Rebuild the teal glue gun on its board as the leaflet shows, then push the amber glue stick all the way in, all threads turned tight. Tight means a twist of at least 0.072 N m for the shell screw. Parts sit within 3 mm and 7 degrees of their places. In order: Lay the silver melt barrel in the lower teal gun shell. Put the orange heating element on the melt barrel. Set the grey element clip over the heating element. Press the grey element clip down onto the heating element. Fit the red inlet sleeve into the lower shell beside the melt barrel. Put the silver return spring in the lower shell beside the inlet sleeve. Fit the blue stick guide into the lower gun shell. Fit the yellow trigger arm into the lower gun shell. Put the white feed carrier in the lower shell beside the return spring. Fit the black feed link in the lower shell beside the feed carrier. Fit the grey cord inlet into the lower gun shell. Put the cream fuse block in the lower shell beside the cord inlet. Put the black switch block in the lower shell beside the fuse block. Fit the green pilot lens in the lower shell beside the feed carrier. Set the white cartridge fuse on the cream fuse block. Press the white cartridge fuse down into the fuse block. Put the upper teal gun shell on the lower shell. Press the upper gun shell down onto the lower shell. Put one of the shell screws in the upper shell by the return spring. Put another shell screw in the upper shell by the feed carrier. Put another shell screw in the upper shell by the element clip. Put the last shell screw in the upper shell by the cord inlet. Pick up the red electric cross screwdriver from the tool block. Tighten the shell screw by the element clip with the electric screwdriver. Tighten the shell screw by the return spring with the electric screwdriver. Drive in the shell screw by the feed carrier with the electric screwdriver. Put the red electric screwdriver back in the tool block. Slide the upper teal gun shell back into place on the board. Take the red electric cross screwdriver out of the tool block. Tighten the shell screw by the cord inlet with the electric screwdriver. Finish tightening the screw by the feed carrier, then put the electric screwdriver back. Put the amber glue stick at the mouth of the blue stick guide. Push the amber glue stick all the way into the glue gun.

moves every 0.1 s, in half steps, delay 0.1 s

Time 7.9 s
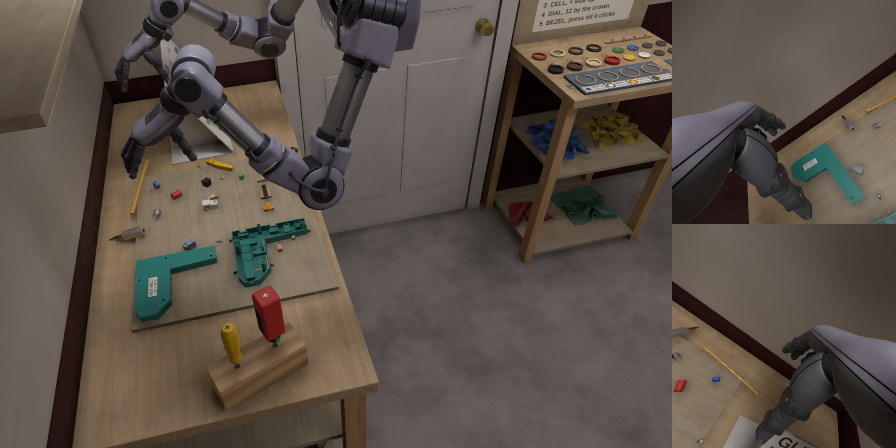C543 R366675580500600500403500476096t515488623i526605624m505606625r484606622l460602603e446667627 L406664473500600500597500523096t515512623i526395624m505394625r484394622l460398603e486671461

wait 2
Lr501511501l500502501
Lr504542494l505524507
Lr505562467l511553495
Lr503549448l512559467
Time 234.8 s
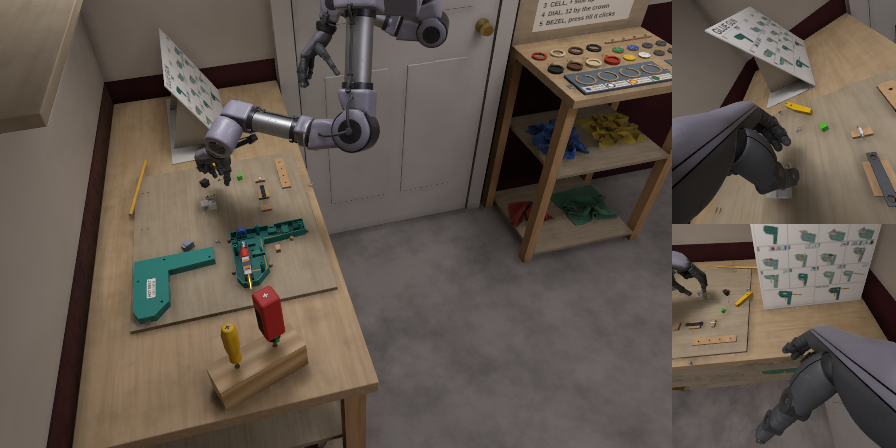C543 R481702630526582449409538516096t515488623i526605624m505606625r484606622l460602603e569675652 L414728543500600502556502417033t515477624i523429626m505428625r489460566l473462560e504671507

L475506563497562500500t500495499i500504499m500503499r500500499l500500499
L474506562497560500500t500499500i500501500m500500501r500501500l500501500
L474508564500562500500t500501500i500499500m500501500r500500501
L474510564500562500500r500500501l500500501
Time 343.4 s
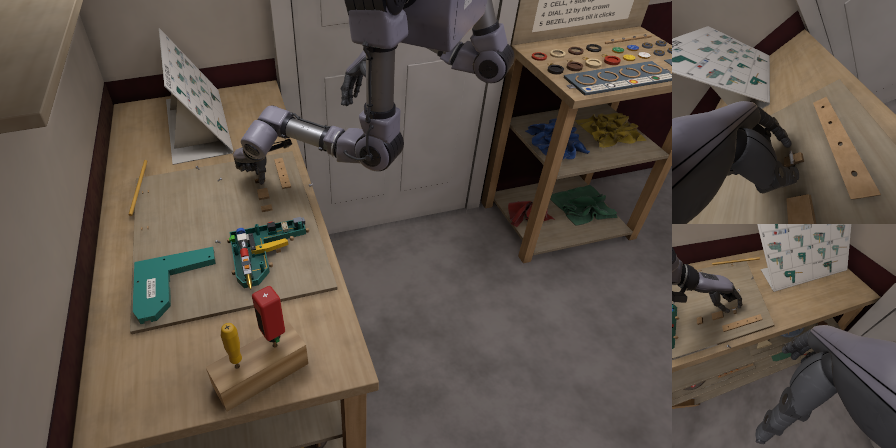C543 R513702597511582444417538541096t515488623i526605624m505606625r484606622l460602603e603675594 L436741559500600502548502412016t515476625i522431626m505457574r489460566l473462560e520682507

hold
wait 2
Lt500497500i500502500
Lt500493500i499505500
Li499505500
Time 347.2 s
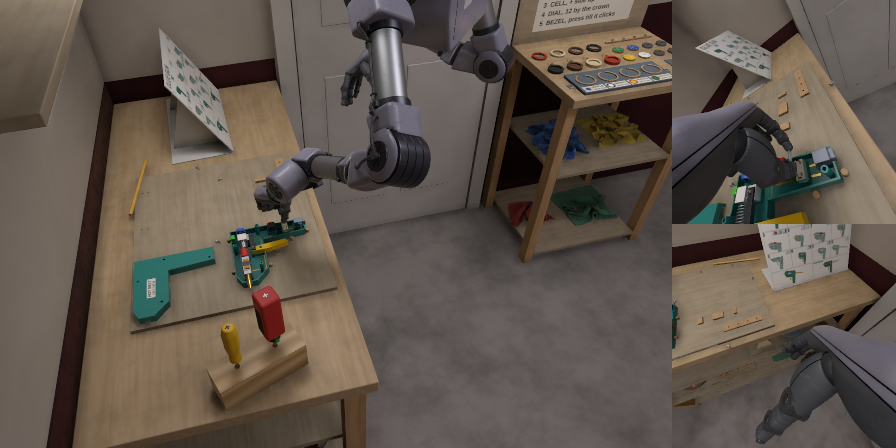C543 R513702597511582444417539541096t515488623i526605624m505606625r484606622l460602603e603675594 L458733504499600504549504413006t515468624i522438626m505456563r488458556l472460551e523642439

Lt501492498m500499500r500499500
hold
L500500500
hold
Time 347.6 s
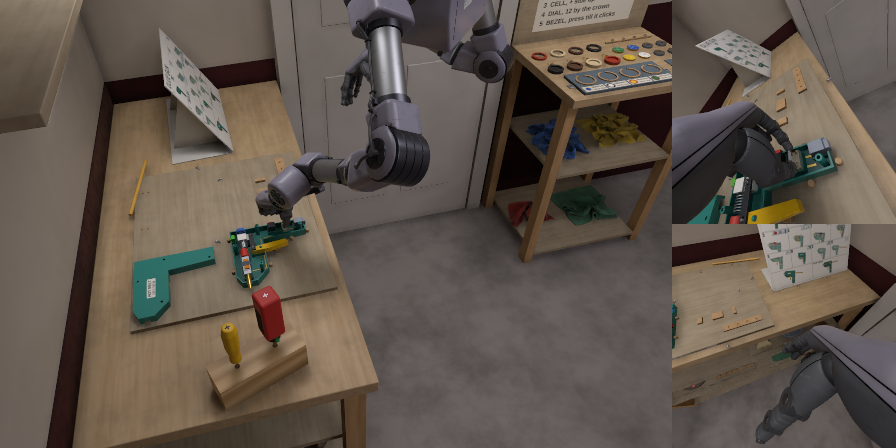C543 R513702597511582444417538541096t515488623i526605624m505606625r484606622l460602603e603675594 L458734503499600503549503413006t515468624i522438626m505455563r488457556l472460551e523641439

L500504500
L502510501
L504512502
L502510501
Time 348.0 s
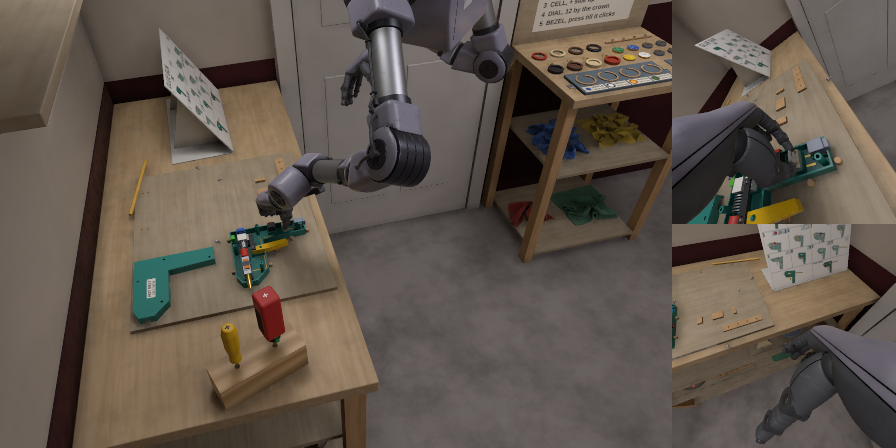C543 R513702597511582444417538541096t515488623i526605624m505606625r484606622l460602603e603675593 L459735503499600503549503413006t515468624i522438626m505455563r488457556l472460551e523642440

hold
hold
L500502500500498500500
hold
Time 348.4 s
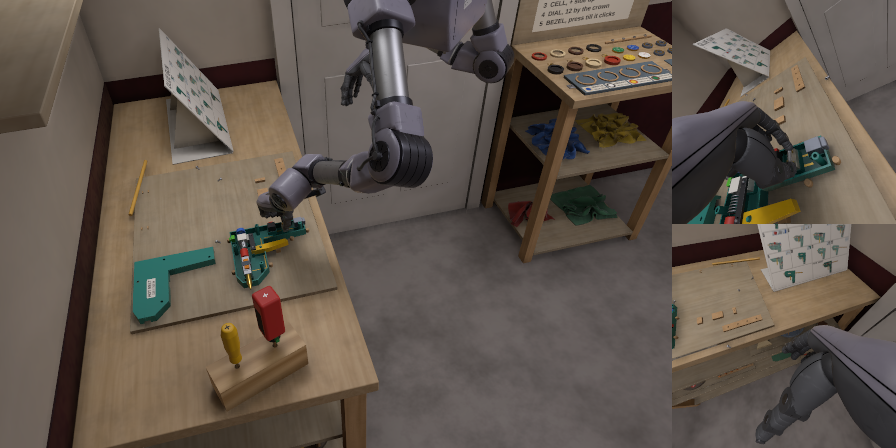C543 R513702597511582444417538541096t515488623i526605624m505606625r484606622l460602603e603675593 L459736503499600503549504413006t515468624i522439626m505455563r488457556l472460551e524643440

hold
Lt501496499i500504499
Lt501500500i500501500
Lt500501500i500499500
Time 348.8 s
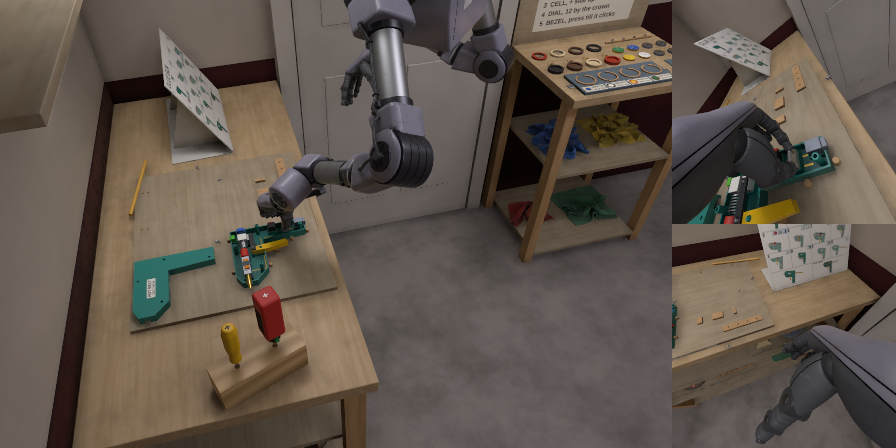C543 R513702597511582444417538541096t515488623i526605624m505606625r484606622l460602603e603675593 L459736503499600504550504413007t514468624i522439626m505455563r488457556l472460551e525644441

hold
Lt500501500i500499500
Lt500501500i500499500
Lt500505500i500495500
Li500494500
Lt500503500
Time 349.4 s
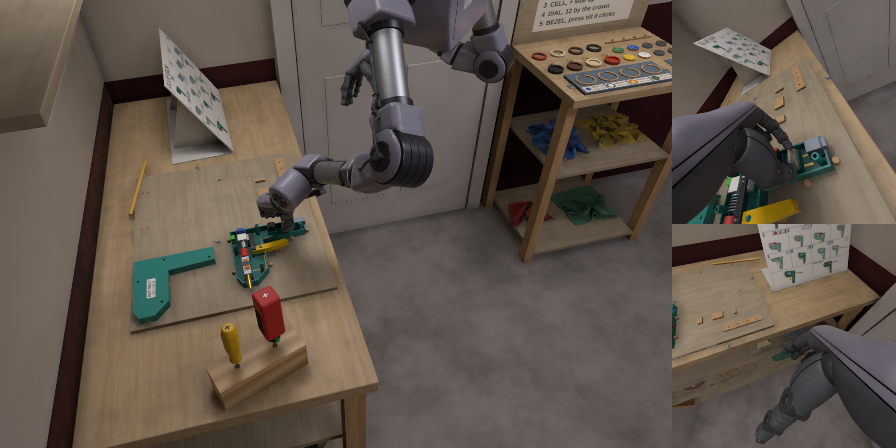C543 R513702597511582444417538541096t515488623i526605624m505606625r484606622l460602603e603675594 L459737503499600503550504413011t514472624i522436626m505455563r488457556l472460551e525644441

L500500500i500499500m500501504r500502504l500501503
Lt501500500i500501500m500500506r500503506l501502505
Lm500500506r500503507l501502506
L500498500m500500506r500501505
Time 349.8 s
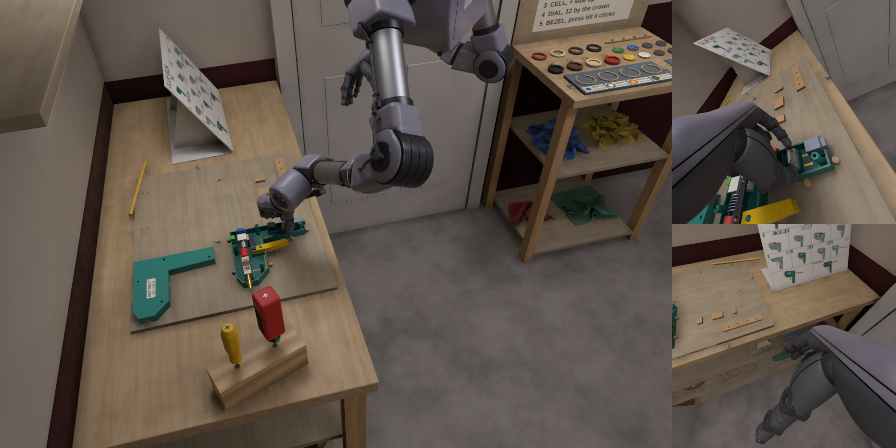C543 R513702597511582444417538541096t515488623i526605624m505606625r484606622l460602603e603675594 L459737503499600503550504413016t514475624i522432626m505456567r488459559l473461554e525644441

L500494500m500501505r500500504l500500503
L500490500l500500502
L500486500m500501502
L500486500m500500501
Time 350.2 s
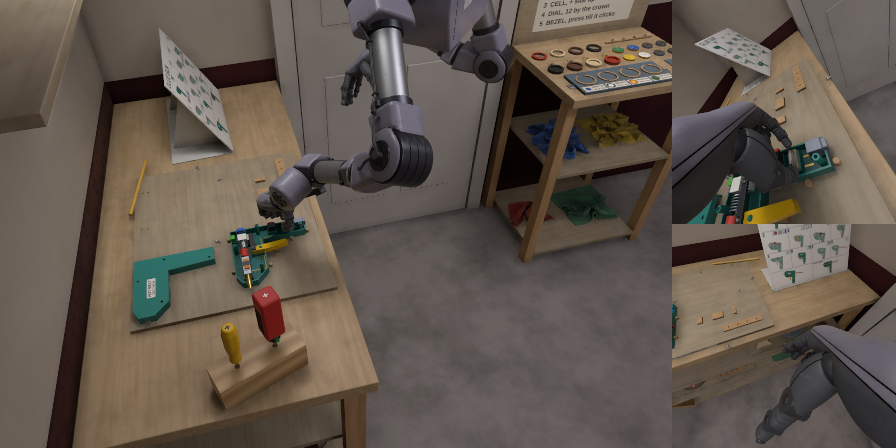C543 R513702597511582444417538541096t515488623i526605624m505606625r484606622l460602603e603675594 L459736503499600503550504413015t515475624i522432626m505456573r489460565l473462559e524643440

hold
hold
hold
L500496500
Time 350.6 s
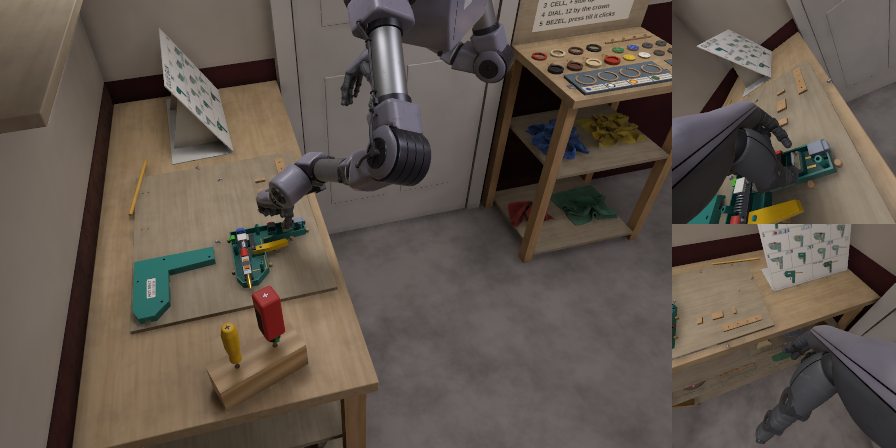C543 R513702597511582444417538541096t515488623i526605624m505606625r484606622l460602603e603675594 L459734503499600503550504413015t515475624i522432626m505456574r489460566l473462559e523641439

L501494498
L502494490
L505498480
L505500474
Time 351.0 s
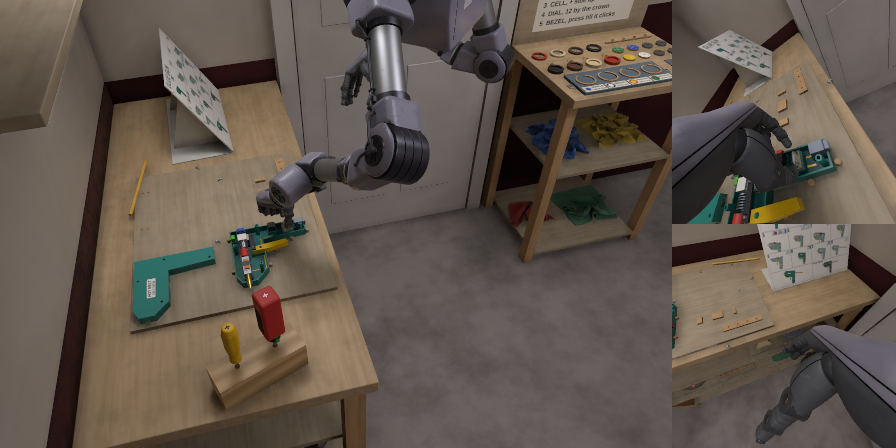C543 R513702597511582444417538541096t515488623i526605624m505606625r484606622l460602603e603675594 L459733502499600503550504413015t515475624i522432626m505456574r489460566l473462559e522639437

L504502476
L502504486
L502506496
L502506501
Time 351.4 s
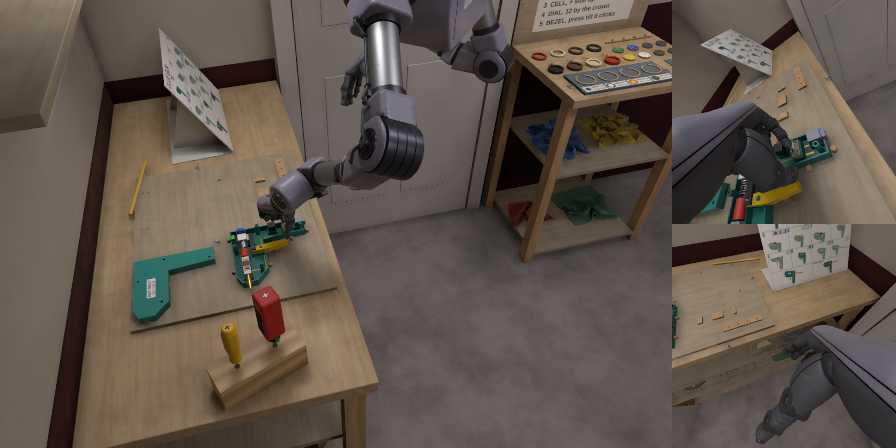C543 R513702597511582444417538541096t515488623i526605624m505606625r484606622l460602603e603675594 L460733497499600504550504413015t515475624i522432626m505456574r489460566l473462559e519634435

hold
hold
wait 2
L500504500
L500508500
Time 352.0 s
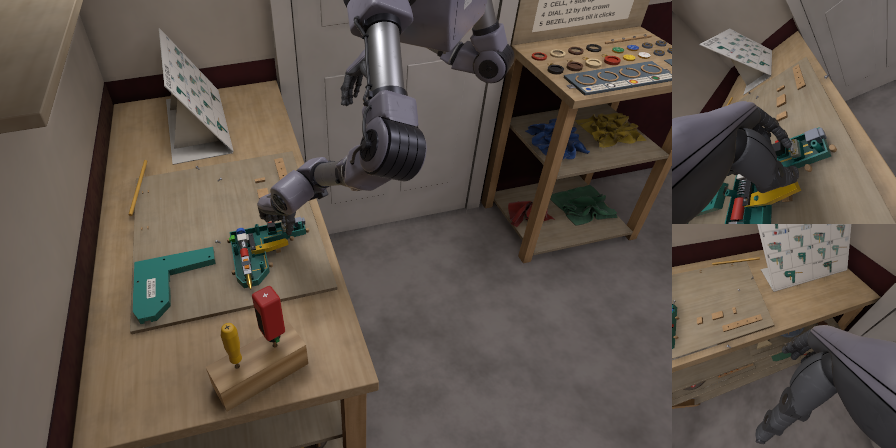C543 R513702597511582444417538541096t515488623i526605624m505606625r484606622l460602603e603675593 L460734497499600503550504413015t515475624i522432626m505456574r489460566l473462559e520635435

L500510500
L500512500
L501510498
hold
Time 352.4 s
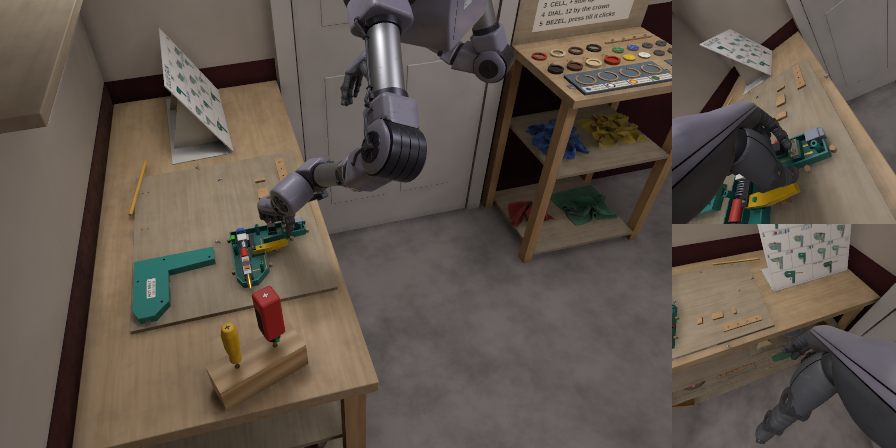C543 R513702597510582444417538541096t515488623i526605624m505606625r484606622l460602603e603675593 L460735498499600504550504413014t515475624i522435625m505456574r489460566l473462559e521636436

Li500497501
hold
L502508496498500499500i500497501
Li500496501
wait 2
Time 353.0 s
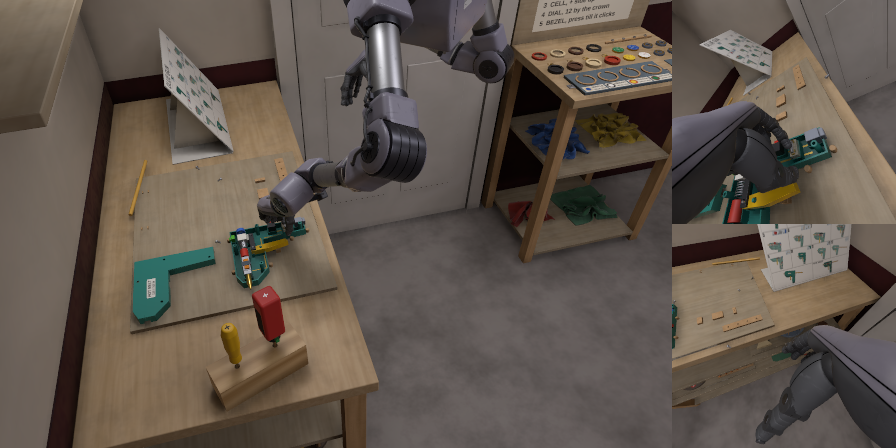C543 R513702597511582444417538541096t515488623i526605624m505606625r484606622l460602603e603675593 L460735498499600505549505413014t515475624i522434625m505456574r489460566l473462559e521636436

L502512496i500495501
L502516496498500499500
L502516496
L503514499
L503514499i501494502
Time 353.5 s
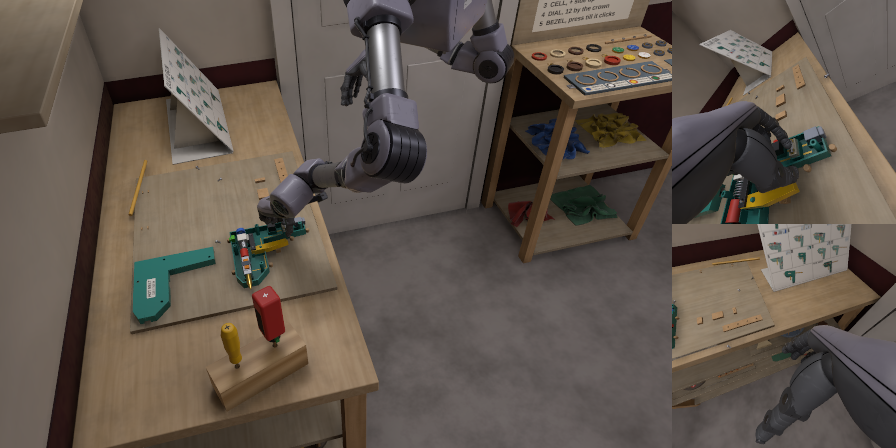C543 R513702597510582444417538541096t515488623i526605624m505606625r484606622l460602603e603675593 L460736498499600505549505413014t515475624i522434625m505456574r489460566l473462559e521637436

L503516497
hold
Li501492503
Li501491503
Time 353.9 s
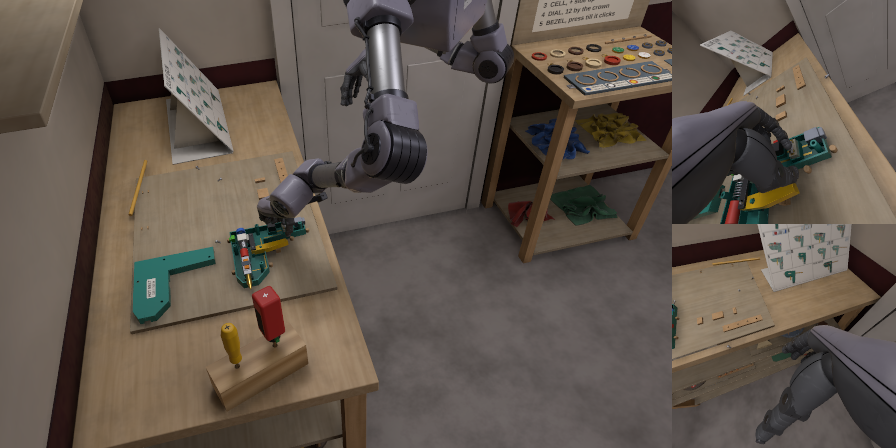C543 R512702597510582444417538541096t515488623i526605624m505606625r484606622l460602603e603675593 L460736498498600506549506413014t515475624i522436625m505456574r489460566l473462559e521637437

hold
L502500501500500500500i501490503
L503498499498500499500i501489503
L501498498496500498500
L502486496i500502499
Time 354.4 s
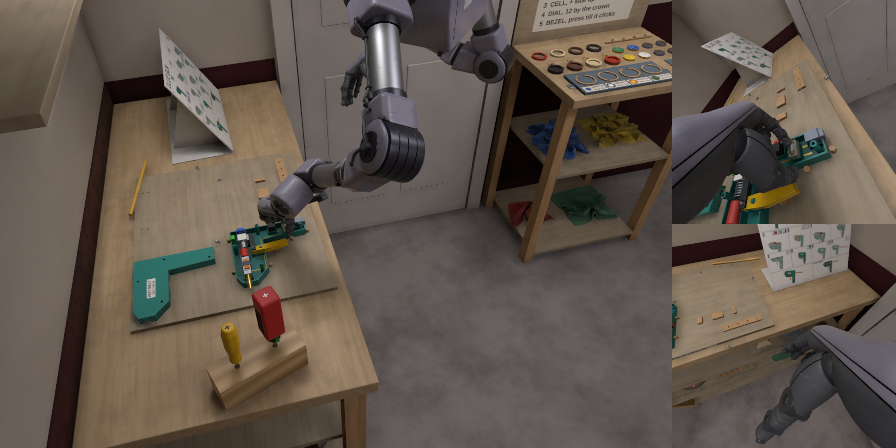C543 R513702597511582444417538541096t515488623i526605624m505606625r484606622l460602603e603675593 L460735498498600506549506413017t515475624i523428628m505456574r489460566l473462559e520636436

L501474498i500507498
L500480500497500501500
Li500503499
hold
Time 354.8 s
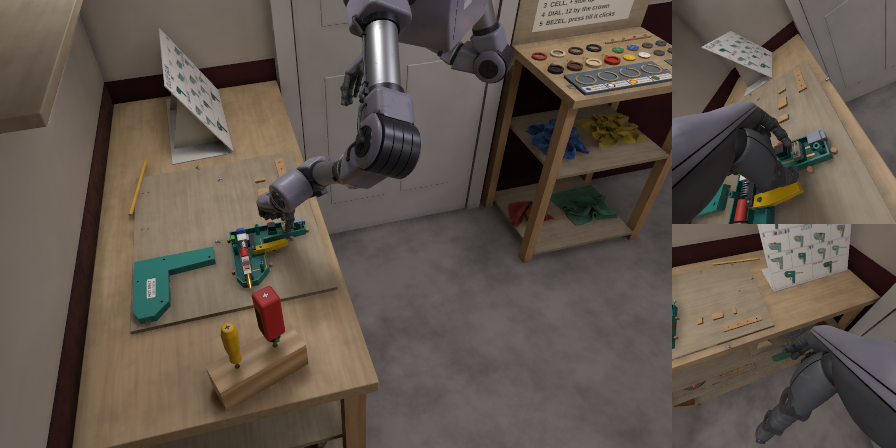C543 R513702597510582444417538541096t515488623i526605624m505606625r484606622l460602603e603675594 L460732498499600504549504413016t515475624i522432626m505456574r489460566l473462559e518632434

hold
hold
Lt500504501i500495501m500500504r500500501
Lt500515502i502482502m500495522r500502514l500502506
Lt500528501i503473501m500472544r500493538l500500526
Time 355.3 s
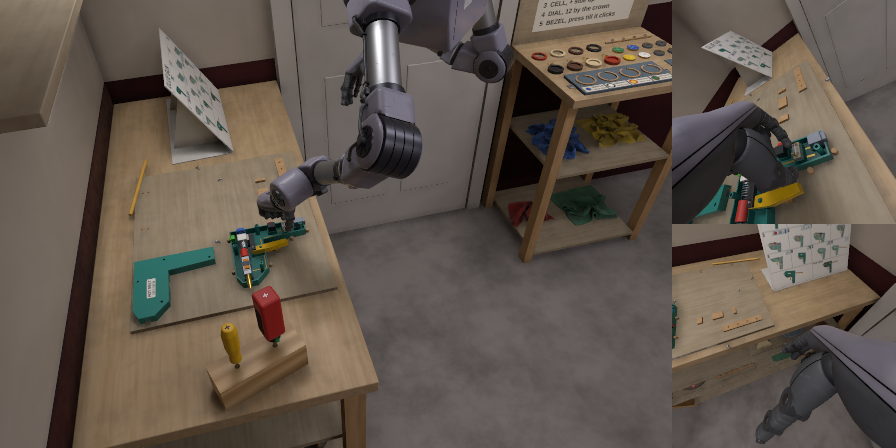C543 R513702597511582444417538541096t515488623i526605624m505606625r484606622l460602603e603675594 L460732498499600504549504413016t515475625i522431626m505456575r489460566l473462559e518632434

Lt500531498i503470498m500449543r497456553l496475546
Lt500522497i502480497m500446525r495439539l489445539
Lt500511497m500464506r496450515l488442516
Lr498473500
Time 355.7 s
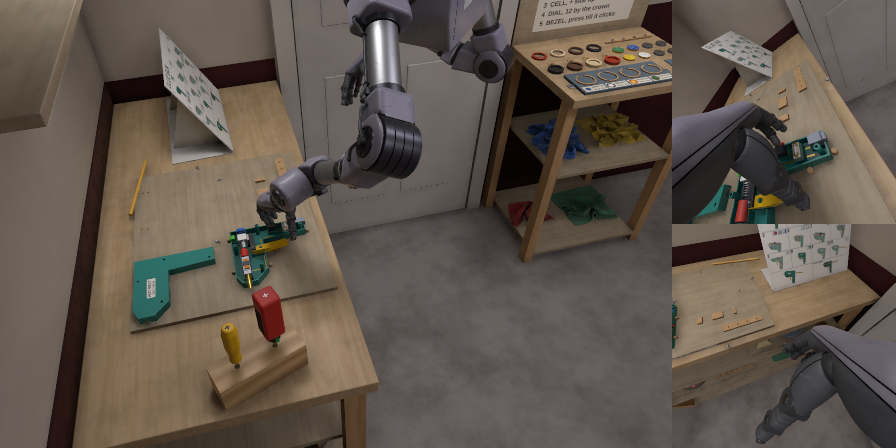C543 R513702597511582444417538541096t515488623i526605624m505606625r484606622l460602603e603675593 L460732498499600504549504413090t515508624i526397625m505409626r486422623l469437608e518632434

Lr499488498l497486495
L499500497t500498501i500501500m500502500r500497498
L485492493498494499500
L467482485496486500500m500502500r500501500
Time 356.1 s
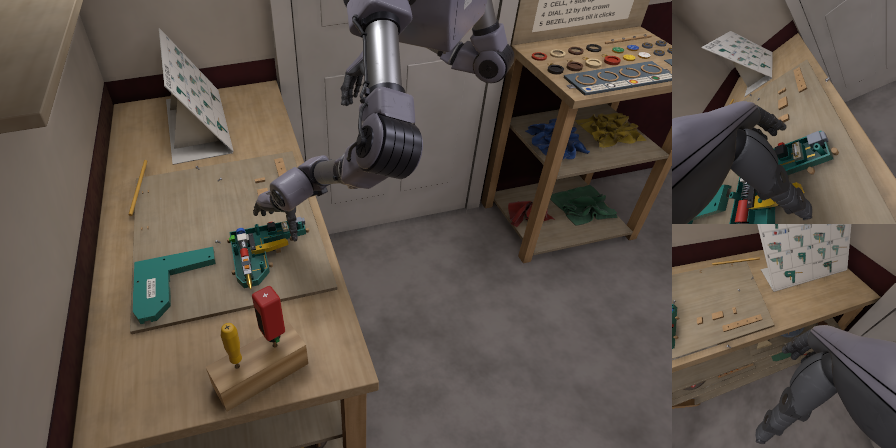C543 R513702597511582444417538541096t515488623i526605624m505606625r484606622l460602603e603675593 L460732498499600504549504413096t515512623i526398625m505395625r484395622l461401605e518632434

L445480477493478501500
L430484470490472502500
L414490463490464502500
L401494457490456502500
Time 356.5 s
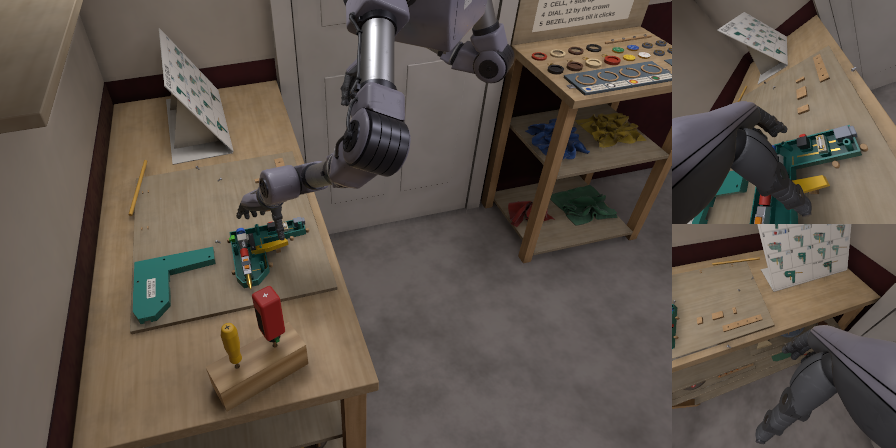C543 R513702597510582444417538541096t515488623i526605624m505606625r484606622l460602603e603675594 L449728493498600499562500421096t515510624i525402627m505397625r484396622l461400605e512629433

L391498455492452503500
L389500454494448504500
L390504452496446505500
L389506450500444504500
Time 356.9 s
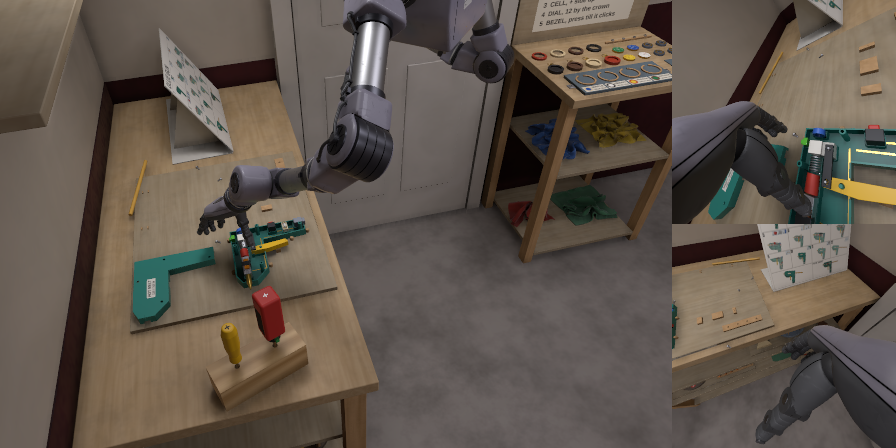C543 R513702597510582444417538541096t515488623i526605624m505606625r484606622l460602603e603675593 L427727483499600492585497447096t515510624i525402627m505397625r484396622l461400605e506635436

L390508452503444503500
L388510451504444502500
L392512453505446502500
L393516451507444503500
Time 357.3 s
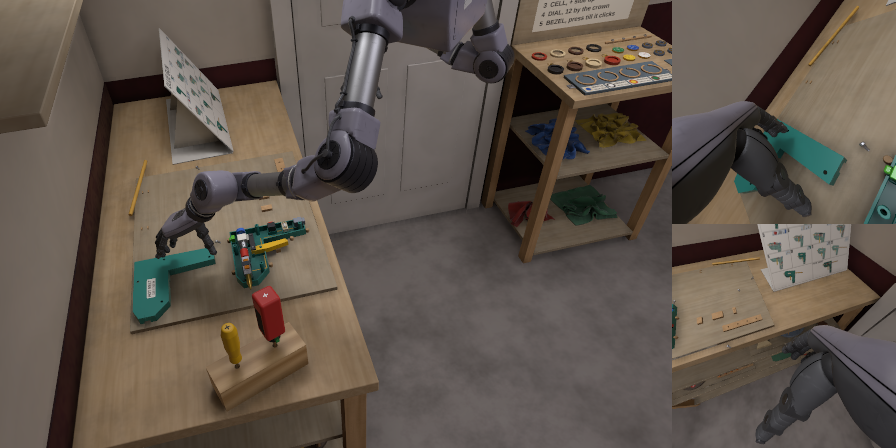C543 R513702597510582444417538541096t515488623i526605624m505606625r484606622l460602603e603675593 L403728472500600494599499485096t515510624i525402627m505397625r484396622l461400605e499650447

L409524459507452503500
L432530471505464502500
L459524484504478502500
L484512497500490500500
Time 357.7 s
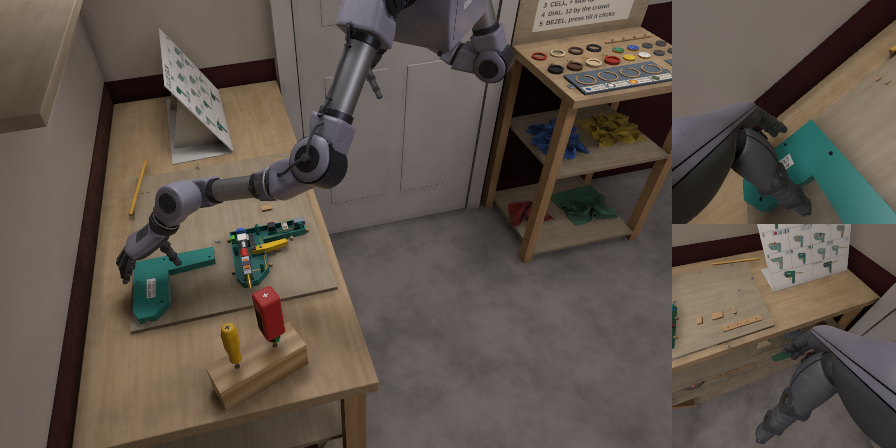C543 R513702597510582444417538541096t515488623i526605624m505606625r484606622l460602603e603675593 L383733463500600500598500520096t515510624i525402627m505397625r484396622l461400605e486660463

hold
L502502501500500500500
hold
L500500500
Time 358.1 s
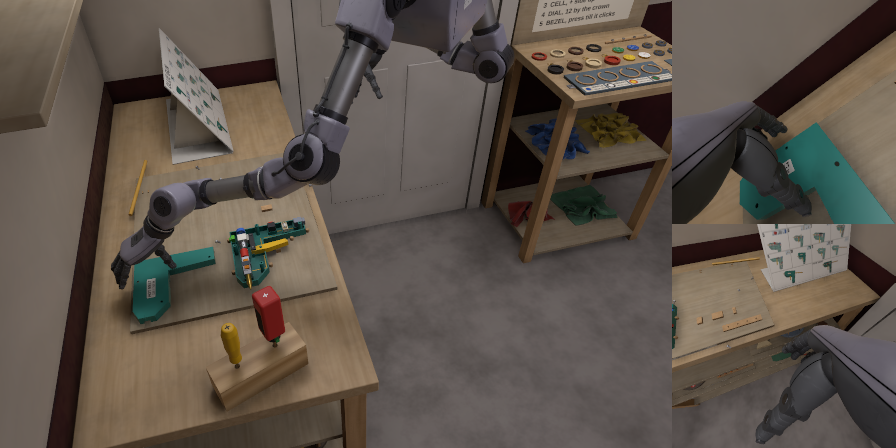C543 R513702597511582444417538541096t515488623i526605624m505606625r484606622l460602603e603675593 L381734462500600500597500525096t515510624i525402627m505397625r484396622l461400605e483661467

hold
hold
L500516500
L500530500
L501532503
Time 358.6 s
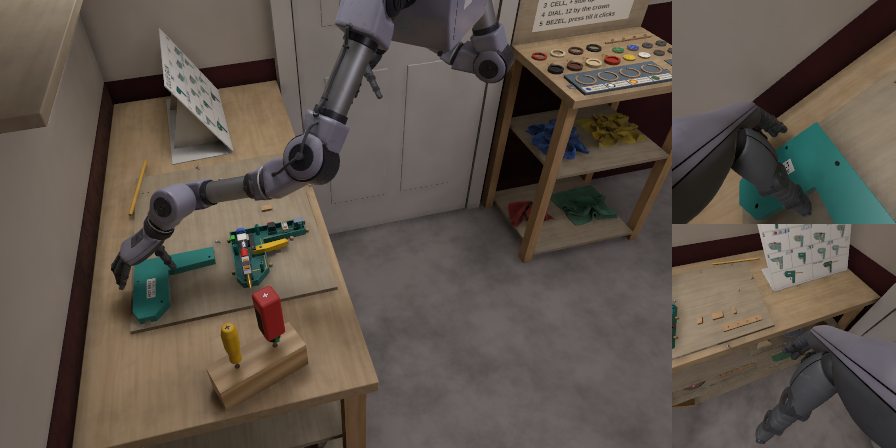C543 R513702597511582444417538541096t515488623i526605624m505606625r484606622l460602603e603675594 L381735462500600500597500524096t515510624i525402627m505397625r484396622l461400605e483662468

L500524500
L500516500
L500512500
hold
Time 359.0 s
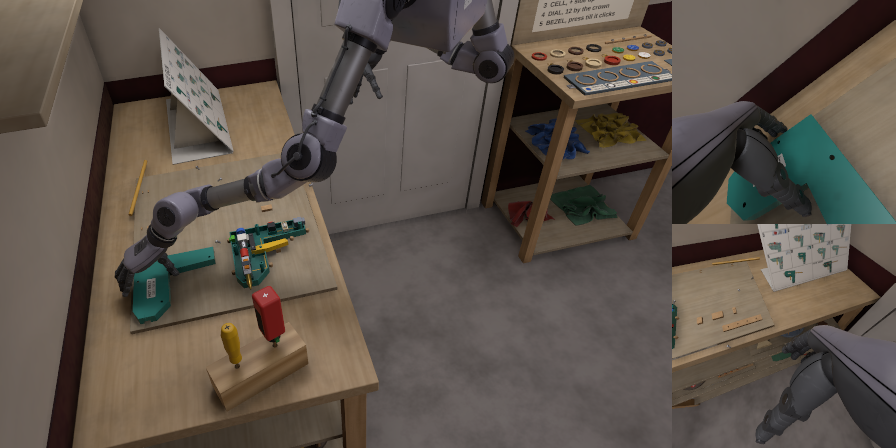C543 R513702597511582444417538541096t515488623i526605624m505606625r484606622l460602603e603675593 L381741462500600500597500524096t515510624i525402627m505397625r484396622l461400605e482664472

L500502500
hold
hold
Lt500495501i500498499m500503500r500503500l501502501
Lt500492501i500501499m500507500r501506500l501505502
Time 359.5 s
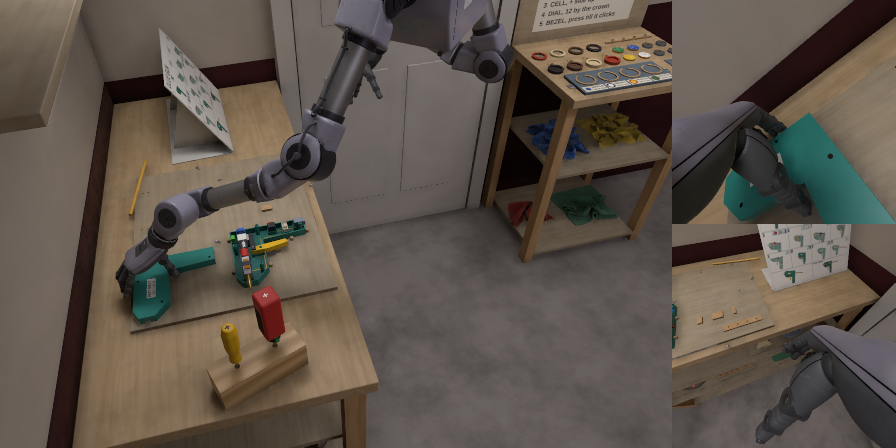C543 R513702597511582444417538541096t515488623i526605624m505606625r484606622l460602603e603675593 L381742462500600500597500524095t515510624i525402627m505397625r484396622l461401605e481664472

Lt500490500i500504499m500509500r501509500l502507503
Lt500491500i500504499m500510500r501510500l501506503
Lt500503500i500503498m500505500r500504500l501505502
Lt500500501i501495499m500500499r500503500l501502501
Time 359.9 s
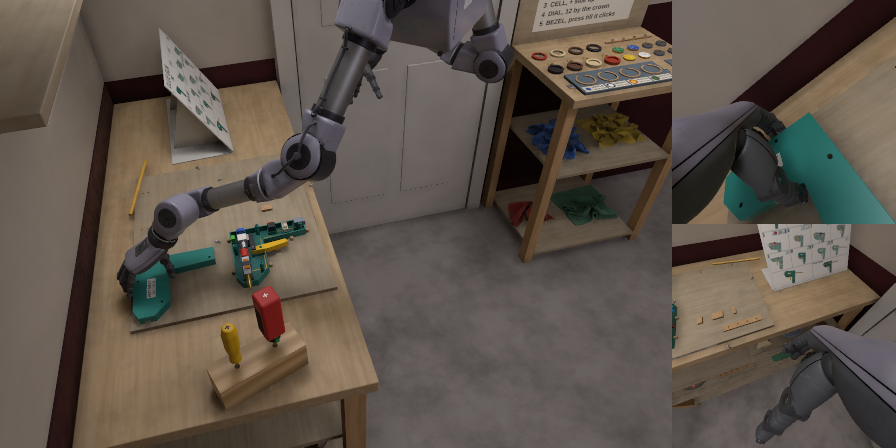C543 R513702597511582444417538541096t515488623i526605624m505606625r484606622l460602603e603675594 L381742462500600500597500524078t515500624i525407626m505407625r485407622l462408608e481664472

Lt500488501i500499501m500501500r500501500
Lt501479500i500504501m500503500r500502500
Lt501475499i499510501m500506500r500503500
Lt500479499m500509500r500505500
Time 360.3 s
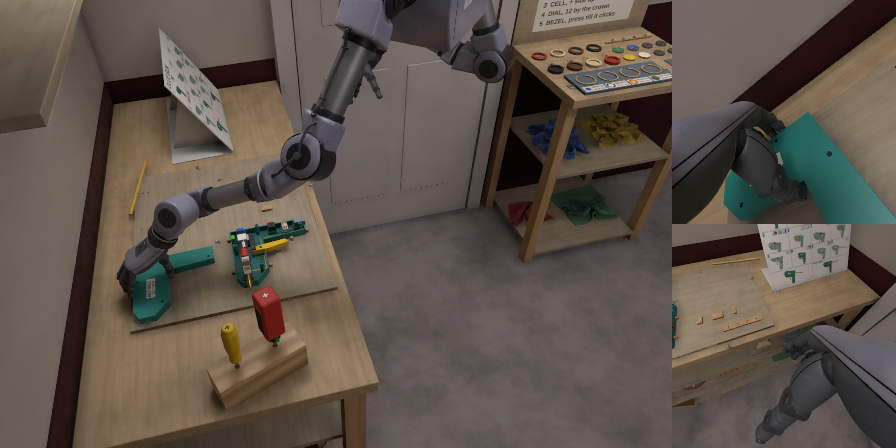C543 R513702597511582444417538541096t515488623i526605624m505606625r484606622l460602603e603675594 L381742462500600500597500524076t516497625i525405626m505406625r485406622l463410609e481664472

Lt500480499
hold
Lr500506500
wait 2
L500492500
L500484500
L500474500
L500472500
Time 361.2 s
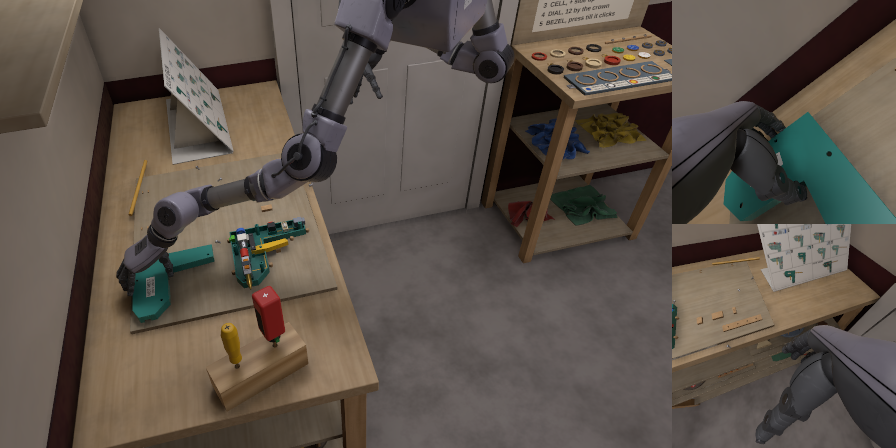C543 R513702597511582444417538541096t515488623i526605624m505606625r484606622l460602603e603675594 L381740462500600500597500524076t515497625i525406626m505406625r485407621l463409609e482664471

L500480500
hold
hold
hold
